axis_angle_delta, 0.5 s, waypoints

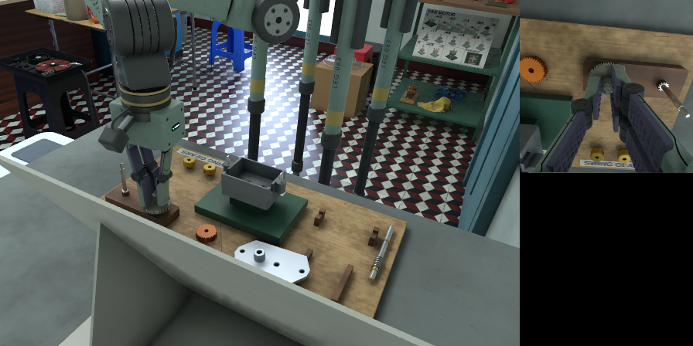R 694 214 59, 0 0 -100, 36 -93 0, 9. Camera 967 666 437, -62 -56 -55, -69 72 5

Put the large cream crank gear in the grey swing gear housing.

position: -8.9 5.8 8.3; gripper: 0.0
